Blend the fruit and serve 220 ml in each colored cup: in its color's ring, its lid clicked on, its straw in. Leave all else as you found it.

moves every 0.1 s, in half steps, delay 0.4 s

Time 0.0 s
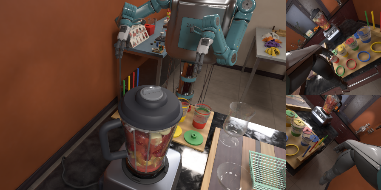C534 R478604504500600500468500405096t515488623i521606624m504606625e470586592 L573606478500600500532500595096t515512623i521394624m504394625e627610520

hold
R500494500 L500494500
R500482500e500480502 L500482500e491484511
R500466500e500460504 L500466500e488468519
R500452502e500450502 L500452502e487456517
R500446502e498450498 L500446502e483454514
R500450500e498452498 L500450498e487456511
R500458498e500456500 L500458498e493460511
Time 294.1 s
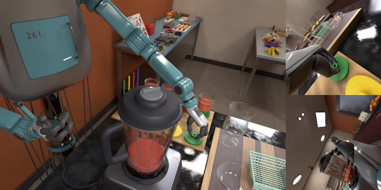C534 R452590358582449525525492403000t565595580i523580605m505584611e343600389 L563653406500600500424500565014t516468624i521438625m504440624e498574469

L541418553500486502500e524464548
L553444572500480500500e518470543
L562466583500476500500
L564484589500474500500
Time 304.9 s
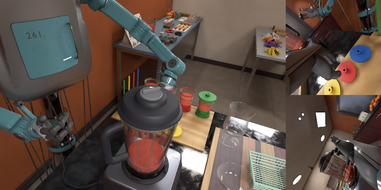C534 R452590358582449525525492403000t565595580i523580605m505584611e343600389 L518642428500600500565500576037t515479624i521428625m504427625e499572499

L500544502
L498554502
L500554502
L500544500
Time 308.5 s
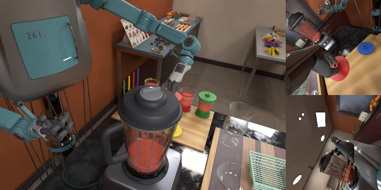C534 R452590358582449525525492403000t565595580i523580605m505584611e343600389 L540621436500600500546500589014t515467623i521438625m504440624e504562503

L560502521502482500500
L533500511
hold
L502502502502500498500
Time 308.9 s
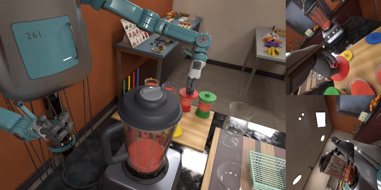C534 R452590358582449525525492403000t565595580i523580605m505584611e343600389 L560621444500600499526501596014t515467623i521438625m504440623e508559494

hold
hold
hold
L491502529
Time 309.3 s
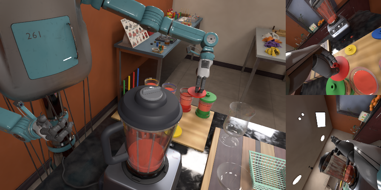C534 R452590358582449525525492403000t565595580i523580605m505584611e343600389 L568621446499600500519501598014t515467623i521438625m504440623e511554483

L479506558
L473510575
L472516571
L482526548
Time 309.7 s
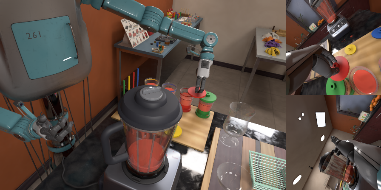C534 R452590358582449525525492403000t565595580i523580605m505584611e343600389 L569621446500600500519500598014t515467623i521438625m504440623e511555484

L492534521
L496530504
L500522500t503487496i499512496m500503499
L500518500
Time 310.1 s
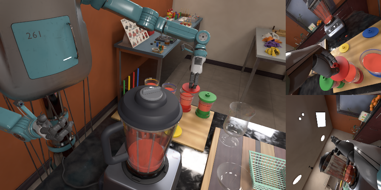C534 R452590359582449526525492403000t565595580i523580605m505584611e343600389 L563623460500600500519500598014t514467623i521438625m504440623e506559502

L500518500
L500520502
L500526502
L500528502
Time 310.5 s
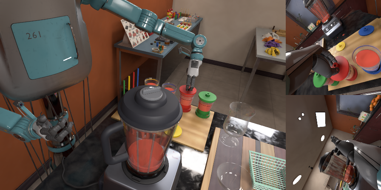C534 R452590358582449525525492403000t565595580i523580605m505584611e343600389 L562630463500600500519500598013t515467623i521438625m504440623e505561500

Lt502486496i500510497m500502500
hold
hold
L498510504
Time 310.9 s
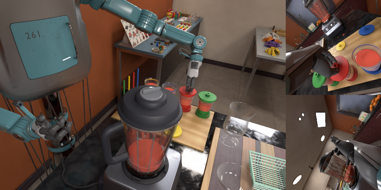C534 R451590358582449525525492403000t565595580i523580605m505584611e343600389 L562630463500600499518501598013t515468623i521438625m504441623e506561498

L498494504
L500486502e498490522
L498482500
L498484500
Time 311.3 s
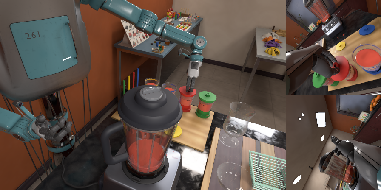C534 R451590358582449525525492403000t565595580i523580605m505584611e343600389 L563630463500600499518501598013t515468623i521438625m504441624e506561499

hold
L502496500
hold
hold
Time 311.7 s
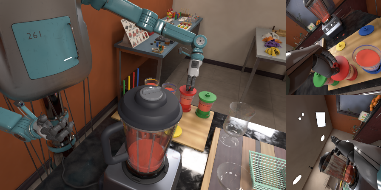C534 R452590358582449525525492403000t565595580i523580605m505584611e343600389 L563628463500600500519500598013t515467624i521438625m504441624e505560502

hold
L500508500
L500518500
hold
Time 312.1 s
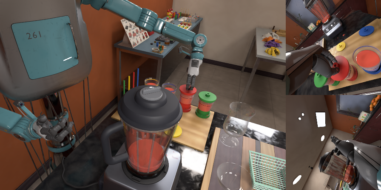C534 R452590358582449525525492403000t565595580i523580605m505584611e343600389 L563628463500600500519500598013t515467624i521438625m504441624e505560502

hold
hold
Lt501493498i500506498m500501499
L500500500t501500500i500501500m500501500
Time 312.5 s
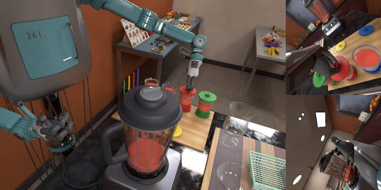C534 R452590358582449525525492403000t565595580i523580605m505584611e343600389 L562630463500600500519500598013t515467624i521438625m504441624e505560501

Lt500501500i500499500m500499500
Lt500502500i500498500m500498500
Lt500502500i500498500m500497500
Lt500502500i500497500m500497500
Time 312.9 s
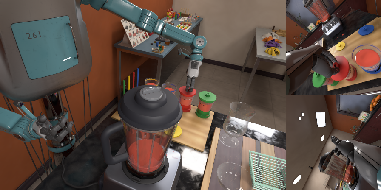C534 R452590358582449525525492403000t565595580i523580605m505584611e343600389 L562630463500600500519500598014t515467624i522437625m504440624e505560501

Lt500506500i500494500m500493500
Li500495500m500493501
Lt500505501
hold
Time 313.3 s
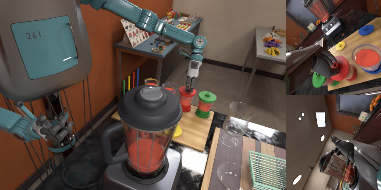C534 R452590358582449525525492403000t565595580i523580605m505584611e343600389 L562630463500600500519500598019t515470624i522435625m504438624e505560501

Lm500499500
hold
hold
L500466500t501503500i499498500m501497500
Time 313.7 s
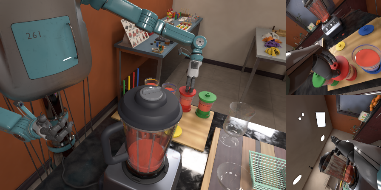C534 R452590358582449525525492403000t565595580i523580605m505584611e343600389 L562630463500600500519500598030t515475624i522430626m504431625e505560501

L500430500t501502500
L498408502
L492404499500502500500
L465420487498508500500
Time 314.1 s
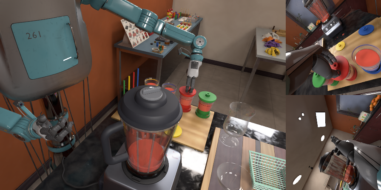C534 R452590358582449525525492403000t565595580i523580605m505584611e343600389 L562630463500600500519500598032t514476625i522430626m504430625e505560501

L433448474498514500500
L411476468500520502500e477476554
L400492465500524502500
L398500463498524502500
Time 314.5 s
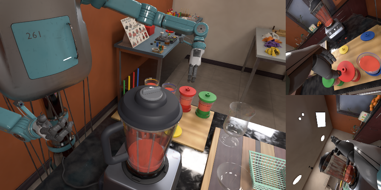C534 R452590358582449525525492403000t565595580i523580605m505584611e343600389 L562612463500600501519499598036t515478625i521428626m505427625e505554510

L398502463498522502500
L398502465500522500500
L398502465500524500500
L400504463498524502500
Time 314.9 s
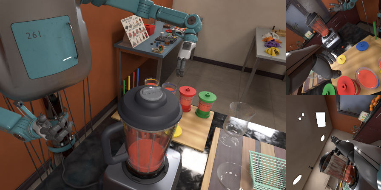C534 R452590358582449525525492403000t565595580i523580605m505584611e343600389 L542605456501600501534499594036t515478625i521428626m505427625e500548523

L402512465498522502500
L407532466498520502500
L417550469500520502500
L436572476500516500500
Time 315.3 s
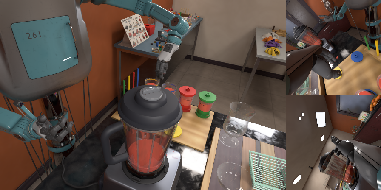C534 R452590358582449525525492403000t565595580i523580605m505584611e343600389 L523605449501600501548499588036t515478625i521428626m505427625e498546526

L454588484500510500500
L473600492e488546479
L490602497498502500500
L498588498
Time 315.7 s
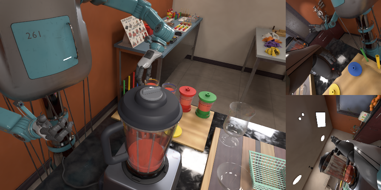C534 R452590358582449525525492403000t565595580i523580605m505584611e343600389 L503611441500600500561500579036t515478625i521428626m505427625e498552524

L498568500
L500538500
hold
hold
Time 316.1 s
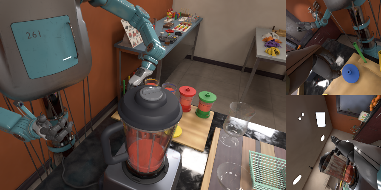C534 R452590358582449525525492403000t565595580i523580605m505584611e343600389 L496634439500600500565500576036t515478625i521428626m505427625e494565519

hold
hold
L500522502
L500546502
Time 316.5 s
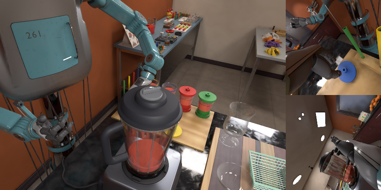C534 R452590358582449525525492403000t565595580i523580605m505584611e343600389 L496641439500600499565500576036t515478625i521428626m505427625e493567518

L498556502
L500552502
L500542500
L500532500
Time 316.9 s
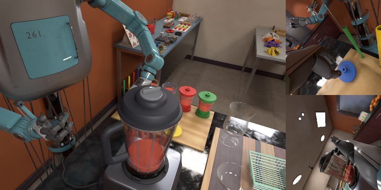C534 R452590358582449525525492403000t565595580i523580605m505584611e343600389 L496643439500600500565500576036t515478625i521428626m505427625e493568517

L500518502
hold
hold
L500500500t500493500i500506500m500505500
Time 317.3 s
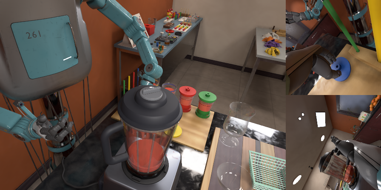C534 R452590358582449525525492403000t565595580i523580605m505584611e343600389 L496654439500600499565501576036t515478625i521428626m505427625e490574514

Lt500487500i500512500m500511500
Lt500486500i500513500m500512500
Lt500494500i500503500m500511500
Lt500497499i500497499m500505500
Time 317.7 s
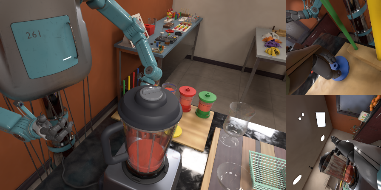C534 R452590358582449525525492403000t565595580i523580605m505584611e343600389 L496656440500600500565500576036t515478625i521428626m505427625e490575513

Lt500494498i500506498m500500499
Lt501487496i500511497m500501498
Li500511498
Lt501487496m500503499
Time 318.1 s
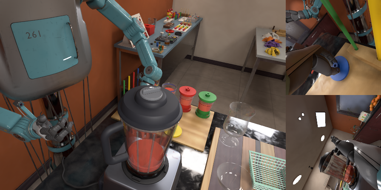C534 R452590358582449525525492403000t565595580i523580605m505584611e343600389 L496656439500600500565500576016t515468625i521437626m505439626e490575513

Lt501486496i499510497
Li499511497m500504499
Lt502486496
hold
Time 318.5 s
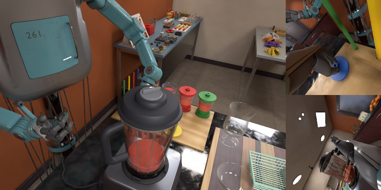C534 R452590358582449525525492403000t565595580i523580605m505584611e343600389 L496656440500600500565500576014t515467625i521437626m504439625e490575513

L500482500
L500452500
L502422500
L506404501
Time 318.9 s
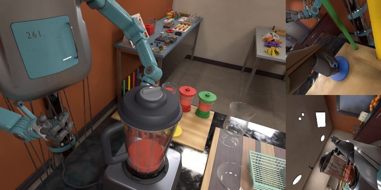C534 R452590358582449525525492403000t565595580i523580605m505584611e343600389 L496656440500600500565500576014t514467625i521438626m504439625e490575513

L517402507t503484495i499511496
L533406513t503483494i499513496m500504498
L552420519t503481494
L571436526
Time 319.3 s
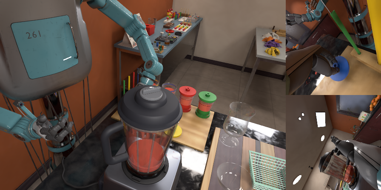C534 R452590358582449525525492403000t565595580i523580605m505584611e343600389 L496647440500600500565500576014t515467625i521438626m504440625e492570517

L585458533t503482494i499514495
L594478536
L596492536
L596498538502500500500
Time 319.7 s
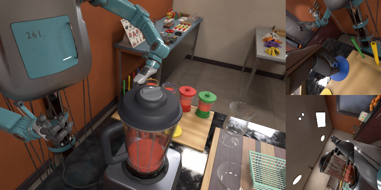C534 R452590358582449525525492403000t565595580i523580605m505584611e343600389 L505625443500600500565500576013t515467624i521437626m504440625e496557522

L587500534
L573502528
L548502518
L521500508
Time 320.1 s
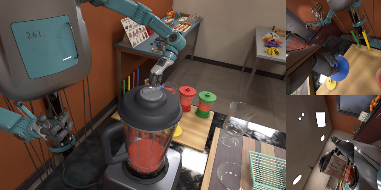C534 R452590358582449525525492403000t565595580i523580605m505584611e343600389 L525621451500600499565501576013t515467625i521437626m504440625e499557518

hold
hold
hold
hold
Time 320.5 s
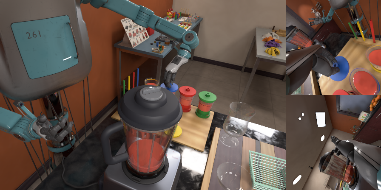C534 R452590358582449525525492403000t565595580i523580605m505584611e343600389 L537621456499600500565501576013t515467625i521437626m504440625e501558513

L505504530
L509508559
L511512573
L510520571e494486525
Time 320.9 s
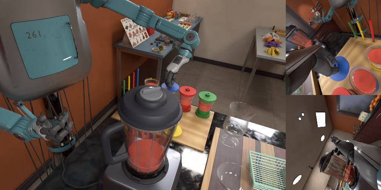C534 R452590358582449525525492403000t565595580i523580605m505584611e343600389 L538621456500600500565500576013t515467625i521437626m504440625e502558513

L506528548
L504532520
L500530504
L500522500
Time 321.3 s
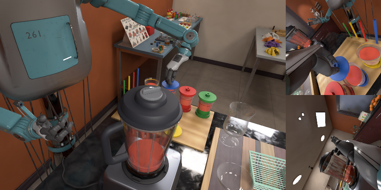C534 R452590358582449525525492403000t565595580i523580605m505584611e343600389 L539622466500600500565500576013t515467625i521437626m504440625e500556517

L500518500
L500516500
L500524500
L500530500
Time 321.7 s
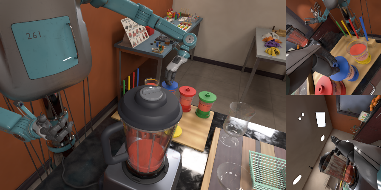C534 R452590358582449525525492403000t565595580i523580605m505584611e343600389 L540628473500600500565500576013t515467625i521437626m504440625e500557517

L500530500
hold
hold
L500514502
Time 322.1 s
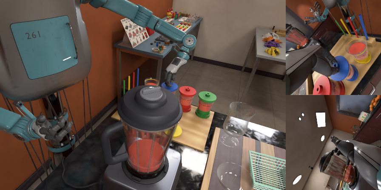C534 R451590358582449525525492403000t565595580i523580605m505584611e343600389 L540630473500600500565500576013t515467625i521438626m504440625e500558516

L500498502
L500490500
L500484500
hold
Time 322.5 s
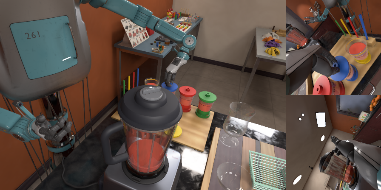C534 R451590358582449525525492403000t565595580i523580605m505584611e343600389 L540630473500600500565500576013t515467625i521438626m504440624e500559516

L500492500
hold
hold
hold
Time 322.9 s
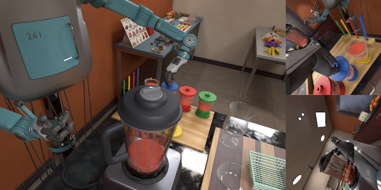C534 R452590358582449525525492403000t565595580i523580605m505584611e343600389 L540629473500600500565500576013t515467625i521438626m504440625e500558517

hold
L498508500
L500516500
L500512500
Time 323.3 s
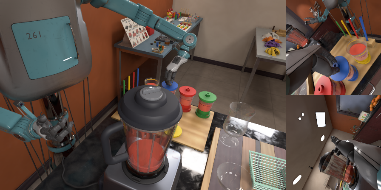C534 R452590358582449525525492403000t565595580i523580605m505584611e343600389 L540628473500600500565500576013t515467625i521438626m504440625e500557518

hold
L498502498
hold
L500504498t501486496i500511497m500503499
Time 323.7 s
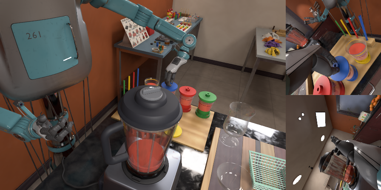C534 R452590358582449525525492403000t565595580i523580605m505584611e343600389 L541630473500600500565500576013t515467625i521438626m504440625e500558517

Lt500495499i500504499m500501500
Lt500501500i500499500m500499500
Lt500501500i500498500m500498500
Lt500501500i500498500m500497500
